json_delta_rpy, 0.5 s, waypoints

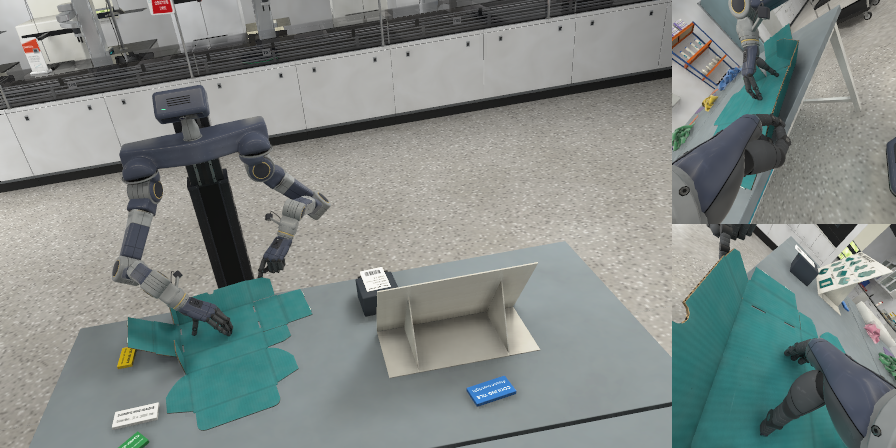R 567 -63 814, 4 3 -100, 26 96 4, 96, tips 15 -12 123, 21 106 124, 4 107 125, -12 107 121, -28 104 102. L 368 174 830, 7 -8 -99, -64 76 -11, 0, tips 33 -78 94, 29 -110 121, 5 -40 64, -10 -38 59, -22 -38 55. Base. Camera 2021 159 1932, -86 13 -50, 23 96 -14

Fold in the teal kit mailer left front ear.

{"right": {"position": {"x": -2.3, "y": -1.2, "z": -29.5}, "rotation": {"roll": -1.7, "pitch": 2.1, "yaw": -0.5}, "grip": 0.93, "thumb": {"thumb_x": 5.0, "thumb_y": 12.2, "thumb_z": 3.7}, "index": {"index_x": 0.4, "index_y": 0.3, "index_z": 0.3}, "middle": {"middle_x": -3.2, "middle_y": 1.1, "middle_z": 2.0}, "ring": {"ring_x": -0.3, "ring_y": -0.5, "ring_z": 0.7}, "little": {"little_x": 0.1, "little_y": -0.6, "little_z": 0.1}}, "left": {"position": {"x": 68.8, "y": 2.2, "z": 37.5}, "rotation": {"roll": 6.8, "pitch": 5.7, "yaw": 0.6}, "thumb": {"thumb_x": 0.0, "thumb_y": 0.1, "thumb_z": 0.0}, "index": {"index_x": 0.3, "index_y": 0.1, "index_z": 0.2}, "middle": {"middle_x": 0.0, "middle_y": 0.4, "middle_z": 0.6}, "ring": {"ring_x": -0.1, "ring_y": 0.0, "ring_z": -0.1}, "little": {"little_x": 0.8, "little_y": 0.4, "little_z": 0.1}}, "base": {"forward": 0.1, "left": 0.0, "turn_left": 0.0}}
